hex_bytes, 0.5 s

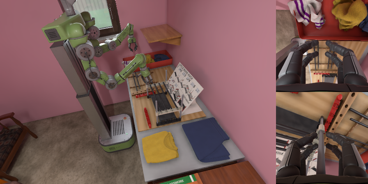R -6 742 980, 16 98 7, -53 2 85, 22, tips 19 -19 146, 18 19 146, -18 19 146, -18 -19 146. L -142 659 1540, 1 100 0, 99 -1 17, 18, tips 18 17 147, 18 -17 146, -18 -17 146, -18 17 146. Base. Camera 952, -9 66 75, 99 13 0

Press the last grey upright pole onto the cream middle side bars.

822801886800800800D2A8008008008008008008008008008008008008017F17FA800800800DBC800800800800800800800800800800800800800800800
